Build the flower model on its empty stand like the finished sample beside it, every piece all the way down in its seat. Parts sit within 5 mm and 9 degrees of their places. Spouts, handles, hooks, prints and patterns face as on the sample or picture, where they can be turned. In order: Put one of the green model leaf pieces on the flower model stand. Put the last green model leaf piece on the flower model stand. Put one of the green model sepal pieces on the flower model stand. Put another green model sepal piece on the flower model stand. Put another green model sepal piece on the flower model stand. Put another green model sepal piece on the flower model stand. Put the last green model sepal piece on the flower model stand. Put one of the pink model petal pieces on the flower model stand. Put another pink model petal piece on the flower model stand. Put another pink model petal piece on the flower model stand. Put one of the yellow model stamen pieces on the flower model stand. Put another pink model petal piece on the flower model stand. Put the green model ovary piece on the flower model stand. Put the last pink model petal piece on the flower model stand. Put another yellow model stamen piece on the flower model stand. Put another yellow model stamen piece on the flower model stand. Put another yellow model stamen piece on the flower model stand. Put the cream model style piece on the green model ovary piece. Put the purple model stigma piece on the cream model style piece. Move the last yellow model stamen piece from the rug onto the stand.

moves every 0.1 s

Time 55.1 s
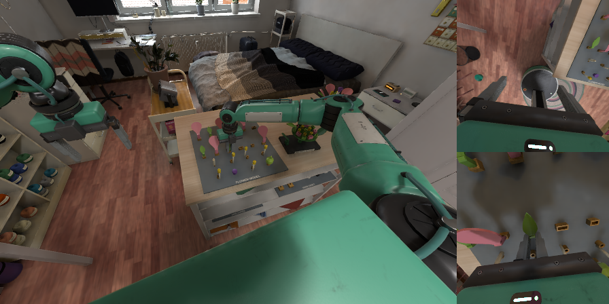C549 R502643375500600495595501530012e592571349 L418577316501600501593499537110e354539252

R501500499500500500496
hold
R501500500500500500497
R501500500500500500497
R501500500500500501497
R501500500500500501497
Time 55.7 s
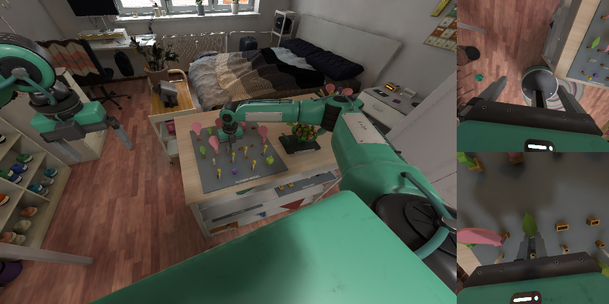C549 R502643375500600494595502530011e592571349 L418577316501600501593499537110e354539252

R502501500500500500497
R502501499500500500497
R501501499500500500497
R501501499500500500497
R501501499500500500497
R501501500500500500497
R502500500500500500497
R502499500
R502496500
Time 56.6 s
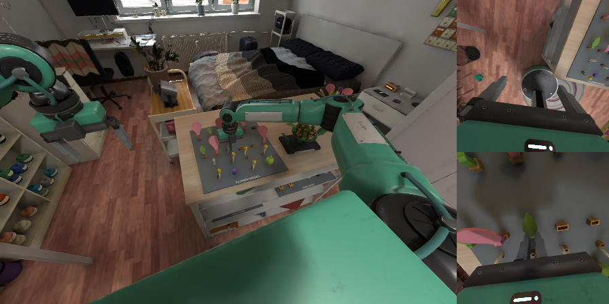C549 R502643375500600494595502530011e592571349 L418577316501600501593499537110e354539252

R502489500
R503481500
R509472501501503500500
R517464503501506500500
R530458506500511501497e518480495
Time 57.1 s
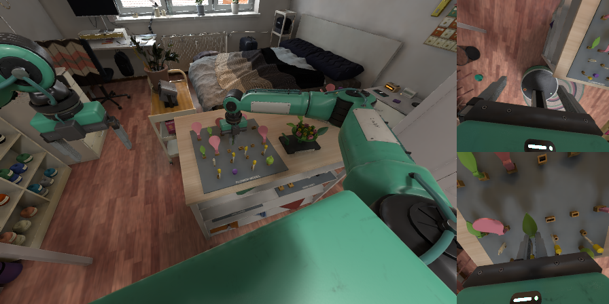C549 R507628376500600495597501524011e596566348 L418577316501600501593499537110e354539252

R543457509500516501497e525479491
R555459512500520500497e531483486
R561464513500522500497e534485482
R564473514501524500497
R565483514501524500497
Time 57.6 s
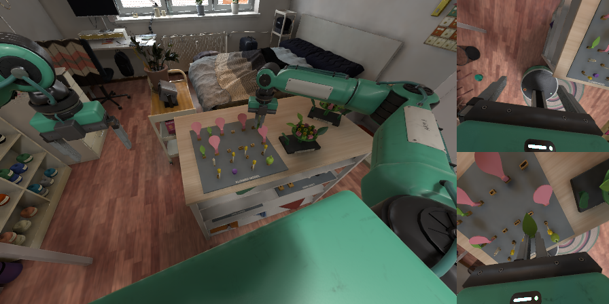C549 R537609384497600497599502485011e618557337 L418577316501600501593499537110e354539252

R566492514500524500497
R565498514500524499497
R565501514501524499497
R565502514501524499497e518497483
R565502513501524499497
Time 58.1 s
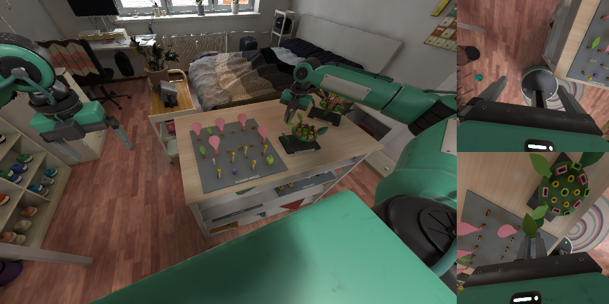C549 R571608392497600499582502443011e635556321 L417577316501600501593499537110e354539252

R564503513501523499497
R562507513501522499497
R558511512501521499497
R549514510500518499497
R540516507500514499497
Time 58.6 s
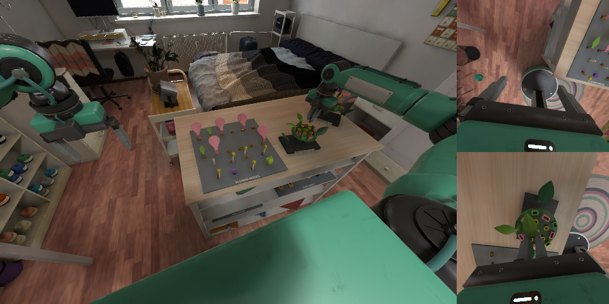C549 R600612398498600500555501417011e642557312 L417577316501600501593499537110e354539252

R527516505501509499497
R517513503501506500497
R509509501500503500497
R505506500
hold
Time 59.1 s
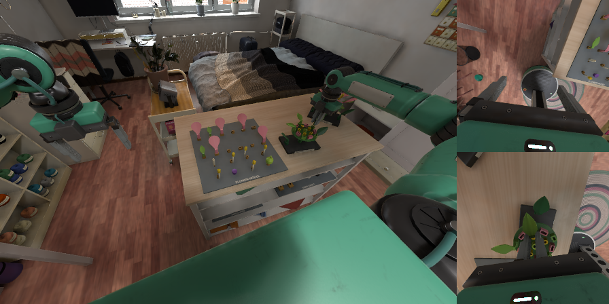C549 R607617400498600501549501413011e643558311 L417577316501600501593499537110e354539252

R501502499
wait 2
R501502500500501500500
hold
R501501499
hold
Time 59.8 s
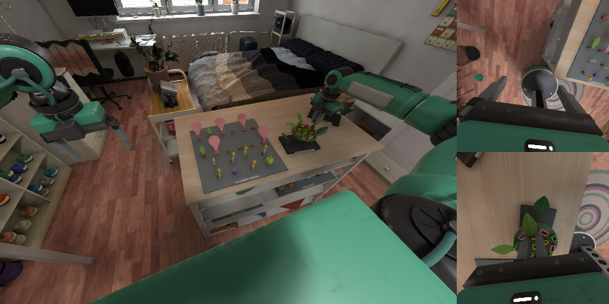C549 R607618400499600501548501412011e643558311 L417577316501600501593499537110e354539252

hold
hold
R501502500
R501503500501499500500
R501504499501499500497
R501505499500500500497
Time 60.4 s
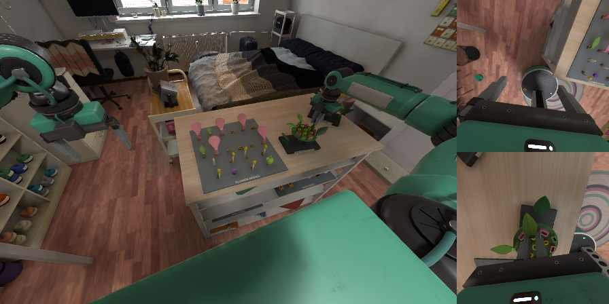C549 R607618400499600502549502413011e643558311 L417577316501600501593499537110e354539252

R501505499500500500497
R501506499500500500497
R502509499500500500497
R502512499
R502517499
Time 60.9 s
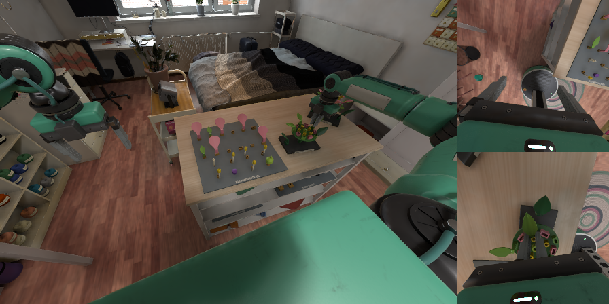C549 R607621400499600502549502413011e643558311 L417577316501600501593499537110e354539252

R502518499
R501510499
hold
R501508498500500501497
R501508498499500501497
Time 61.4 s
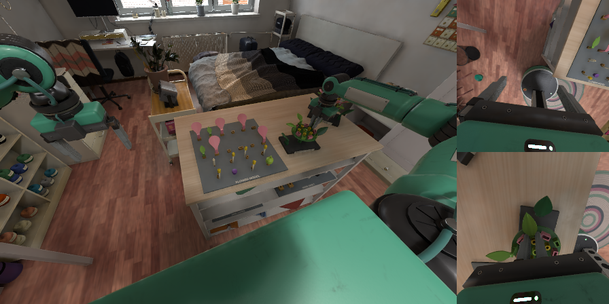C549 R607623400499600502549503413010e643559311 L417577316501600501593499537110e354539252

R502508498499500500497
R502508498499500500497
R502508498499500501497
R501508498499500501497
R501508498499500500497
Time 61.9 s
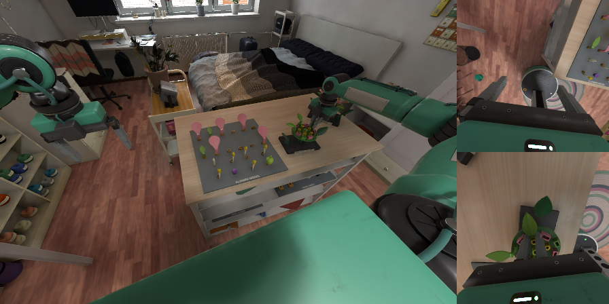C549 R607623400499600502549502413010e643559312 L417577316501600501593499537110e354539252

R501508498499500500497
R501508498499500501497
R502507498499500501497
hold
R502508498499500501497
R501508498500500501497
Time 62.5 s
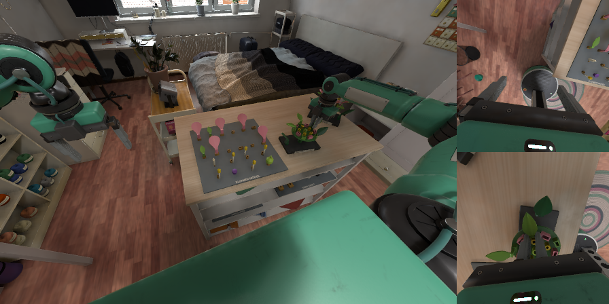C549 R607623400499600502549502413010e643559312 L417577316501600501593499537110e354539252

R501508498500500500497
R501508498499500500500
hold
R502507499
R502505499499500501497
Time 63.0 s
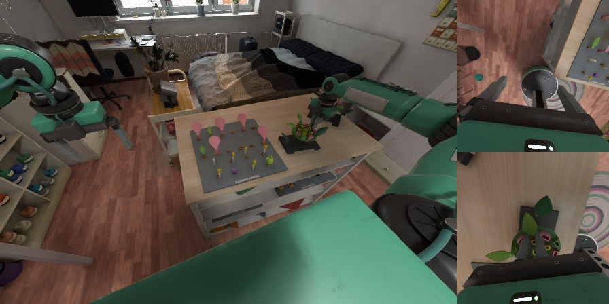C549 R607623400499600502549502413010e643559312 L417577316501600501593499537110e354539252

R502503499499500501512
R501502499
Re495497508
hold
hold
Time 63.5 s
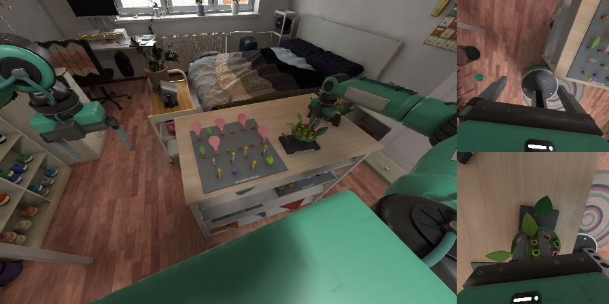C549 R606623400499600501549502413022e643558311 L417577316501600501593499537110e354539252

hold
R502502499
hold
hold
R501498499
R501495499
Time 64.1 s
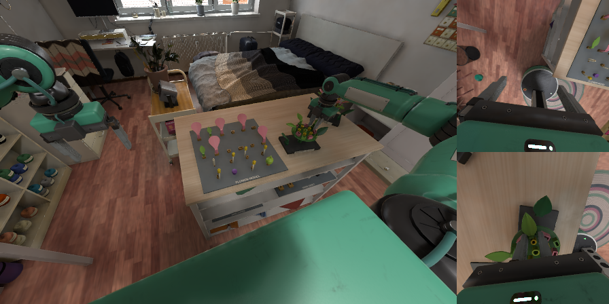C549 R607623400499600501549502413022e643558311 L417577316501600501593499537110e354539252

R500487500
R497479500500499500500
R488474500500496500500
R477474500500493500500
R462479501500488501500
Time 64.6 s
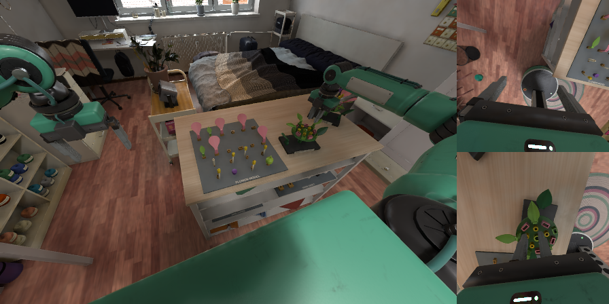C549 R601612400499600501553502415022e642557313 L417577316500600501593499537110e354539252

R449487501500484501500
R440494501500482500500e473498534
R436498501499480501500e468498538
R434500501499480501500e463499539
R435502500499480501500e460500539
